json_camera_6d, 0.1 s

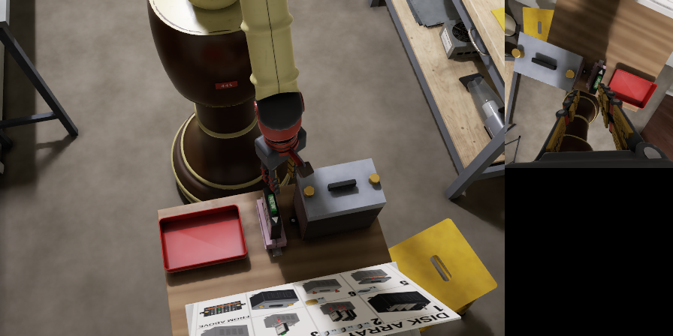R 66 19 1057, 8 45 89, -82 54 -20, 40. Base. Camera 1260, -2 -43 -90
{"arm": {"position": [0.066, 0.019, 1.057], "rotation": [0.574, 0.712, -0.406, -0.815, 0.542, -0.203], "gripper": 0.040}, "base": [0.000, 0.000, 0.000]}

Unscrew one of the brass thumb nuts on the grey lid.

{"arm": {"position": [0.117, 0.021, 1.062], "rotation": [0.604, 0.713, -0.355, -0.796, 0.556, -0.238], "gripper": 0.040}, "base": [0.000, 0.000, 0.000]}
